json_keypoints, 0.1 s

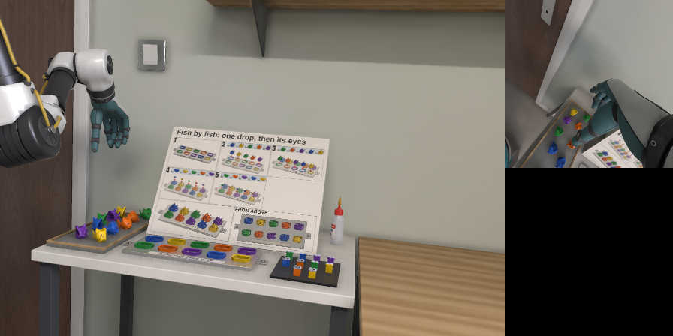R 408 -283 209, 0 0 -100, 100 0 0, 80, tips 15 -12 123, 17 105 124, 5 62 111, -12 70 118, -27 82 109. Base. Camera -756 -734 336, 99 5 -13, 6 -100 6
{"arm": {"points": [407.8, -283.3, 329.0, 357.5, -283.0, 209.0, 457.8, -283.1, 208.9], "thumb": [15.0, -12.0, 123.1], "index": [17.4, 105.0, 124.2], "middle": [5.1, 61.6, 111.0], "ring": [-12.1, 70.3, 117.8], "little": [-26.7, 81.9, 109.4]}, "base": [0.0, 0.0, 0.000]}

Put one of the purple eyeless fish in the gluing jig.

{"arm": {"points": [407.9, -283.4, 329.4, 361.7, -283.1, 209.5, 453.7, -283.1, 209.3], "thumb": [14.9, -12.0, 123.1], "index": [15.5, 105.7, 124.2], "middle": [6.3, 43.8, 78.2], "ring": [-10.0, 40.4, 68.5], "little": [-20.8, 37.9, 62.2]}, "base": [-0.1, -0.2, 0.000]}
